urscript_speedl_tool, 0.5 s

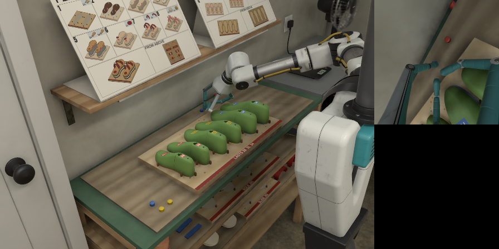R 43 755 1355, -43 82 38, 61 57 -55, 9, tips 0 0 200, 14 8 146, -14 8 146. Base. Camera 785, -3 53 85, 100 5 0

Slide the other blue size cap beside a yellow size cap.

speedl(in_tool([-0.005, 0.000, 0.017, 0.00, 0.00, 0.00]), a=5)
rq_move(242)
set_thumb([0.000, 0.000, 0.000])
set_index([0.000, 0.000, 0.000])
set_middle([0.000, 0.000, 0.000])
set_base([0.000, 0.000, 0.000])
